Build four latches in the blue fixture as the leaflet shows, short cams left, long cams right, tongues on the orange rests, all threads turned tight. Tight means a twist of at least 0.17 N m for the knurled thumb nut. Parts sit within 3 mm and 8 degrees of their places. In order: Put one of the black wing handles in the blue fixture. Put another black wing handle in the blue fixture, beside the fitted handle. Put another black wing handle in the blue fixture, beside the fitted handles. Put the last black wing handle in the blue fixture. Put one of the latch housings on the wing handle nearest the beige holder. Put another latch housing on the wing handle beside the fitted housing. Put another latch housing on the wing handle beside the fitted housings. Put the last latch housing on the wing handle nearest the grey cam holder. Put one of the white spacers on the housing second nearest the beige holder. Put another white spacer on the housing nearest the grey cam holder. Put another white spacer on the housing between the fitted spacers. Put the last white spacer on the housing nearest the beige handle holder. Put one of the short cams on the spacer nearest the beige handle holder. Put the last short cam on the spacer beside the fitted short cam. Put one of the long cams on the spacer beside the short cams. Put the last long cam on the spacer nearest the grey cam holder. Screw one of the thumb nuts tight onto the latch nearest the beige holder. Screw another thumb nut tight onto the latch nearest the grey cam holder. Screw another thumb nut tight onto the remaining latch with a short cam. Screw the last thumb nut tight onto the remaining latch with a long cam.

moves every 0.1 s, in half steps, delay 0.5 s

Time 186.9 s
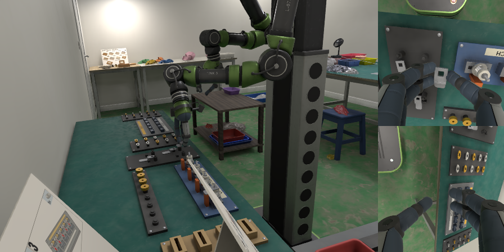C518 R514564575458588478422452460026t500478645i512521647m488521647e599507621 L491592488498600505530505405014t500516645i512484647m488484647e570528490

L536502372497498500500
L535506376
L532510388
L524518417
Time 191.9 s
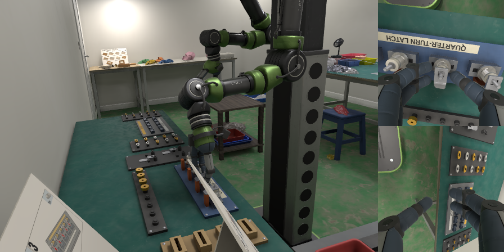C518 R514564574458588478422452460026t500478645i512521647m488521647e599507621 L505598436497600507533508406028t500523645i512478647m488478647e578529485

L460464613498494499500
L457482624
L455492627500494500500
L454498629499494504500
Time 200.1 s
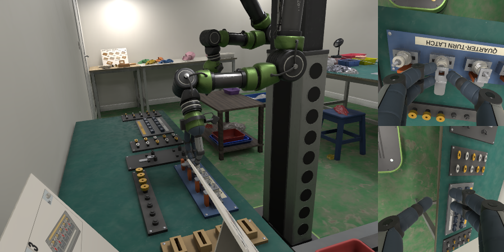C518 R514564575458588478422452460026t500478645i512521647m488521647e599507621 L500593454499600504533504406014t500517645i512486647m488485647e579529487

L500512500
L500510500
hold
hold
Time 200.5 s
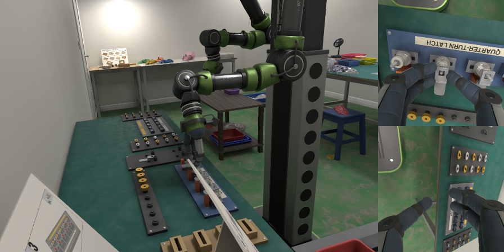C518 R514564575458588478422452460026t500478645i512521647m488521647e599507621 L500595454498600506533506406014t500517645i512486647m488485647e579529487

hold
hold
L502502501
hold
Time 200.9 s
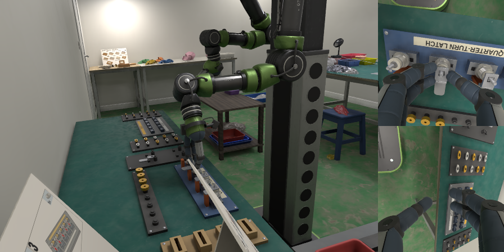C518 R514564575458588478422452460026t500478645i512521647m488521647e599507621 L500597454498600506533506406014t500517645i512486647m488485647e578529487

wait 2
Lt500493497i500507497m500507497
Lt500498499i500502499m500502499
Lt500501500i500499500m500499500
Lt500502500i500498500m500498500
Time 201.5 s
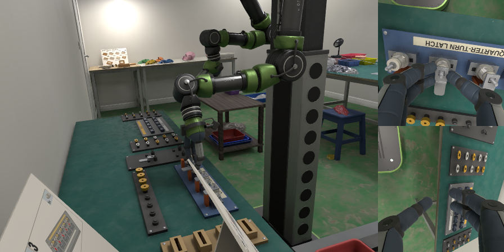C518 R514564575458588478422452460026t500478645i512521647m488521647e599507621 L500597454498600506533506406014t500517645i512486647m488485647e578529487

Lt500503500i500497500m500497500
Lt500504500i500496500m500496500
Lt500505500i500494500m500494500
Lt500503500m500496500
L501500498t500501500i500497500
hold
L500498500
L502480501
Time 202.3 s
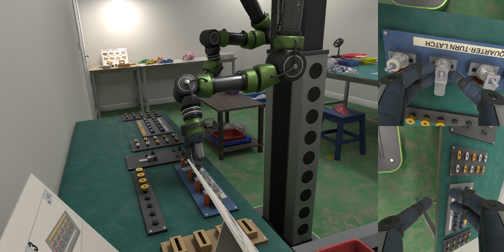C518 R514564575458588478422452460026t500478645i512521647m488521647e599507621 L500597454498600506533506406024t500522645i512481647m488480647e578529487

L499460504500502500500
L491438516500512500500
L480428532498528499500
L462438559497550500500
L447454583497568500500
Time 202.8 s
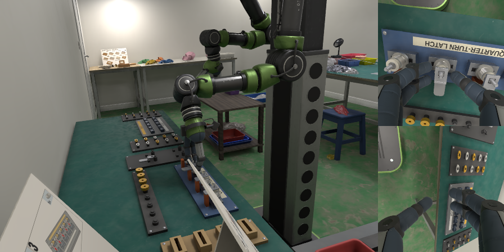C518 R514564575458588478422452460026t500478645i512521647m488521647e599507621 L500597454498600506533506406028t500523645i512478647m488478647e578529487

L436476599497582500500
L431488606497588500500
L430496607497590500500
L429500609497590500500
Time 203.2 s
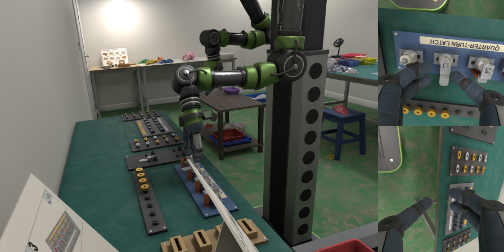C518 R514564574458588478422452460026t500478645i512521647m488521647e599507621 L498589456498600505527506404028t500523645i512478647m488478647e579529487

L430508607498588503500
L432518604498586503500
L440536592499578504500
L451550578500566503500
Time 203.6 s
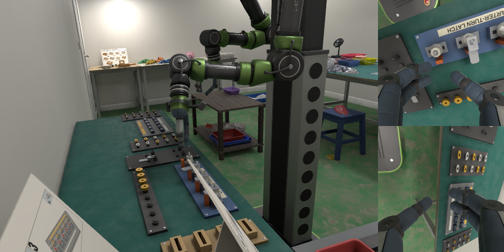C518 R514564575458588478422452460026t500478645i512521647m488521647e599507621 L487583473501600503478503403028t500523645i512478647m488478647e576529488

L466552552500544503500
L481544531500526503500
L492526511
hold
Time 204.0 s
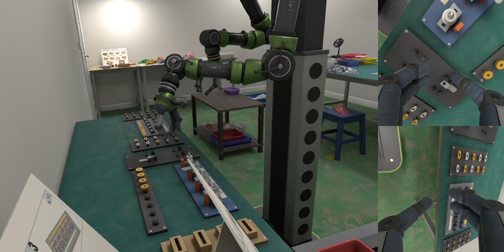C518 R514564575458588478422452460026t500478645i512521647m488521647e599507621 L476584489501600500437501422028t500523645i512478647m488478647e572529489

L503504500502500501500
hold
hold
hold
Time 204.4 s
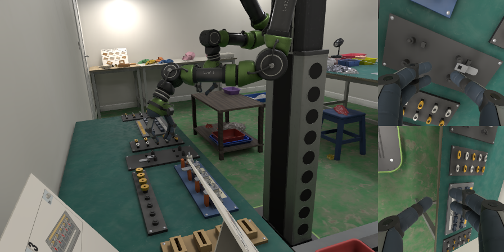C518 R514564575458588478422452460026t500478645i512521647m488521647e599507621 L469592500501600499416500445028t500523645i512478647m488478647e568528491

R500504500 L500504500
R501516498e500518500 L500516500e500516500
R501532498e500534500 L500532500e500534500
R503542500e500546500 L503542500e501546498
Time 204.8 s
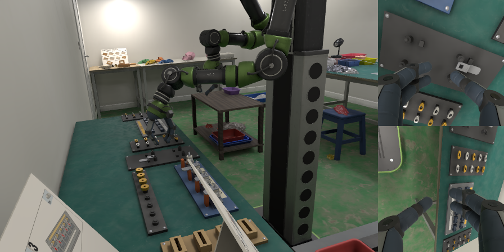C518 R514564575458588478422452460026t500478645i512521647m488521647e599507621 L469594500500600500415500447028t500523645i512478647m488478647e568528491

R502536501e500540500 L503536500e501540498
R502522501e500524500 Le500524500
L500508500
hold
hold
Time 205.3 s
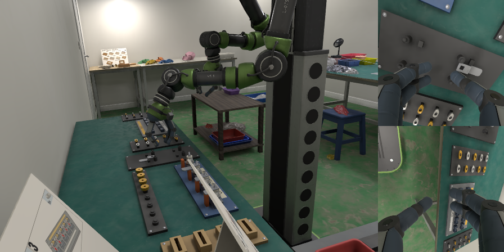C518 R514567575458588478422452460026t500478645i512521647m488521647e599509621 L469596500500600500416500446028t500523645i512478647m488478647e568530491

R501500498
hold
hold
L503512500
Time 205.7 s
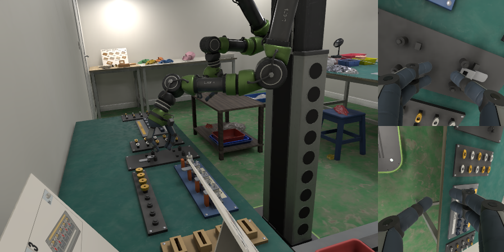C518 R514571575458588478422452460026t500478645i512521647m488521647e599514621 L469601500500600500416500446028t500523645i512478647m488478647e568535491

L501526498
L500534497
L495530497
L491520496
L488510496
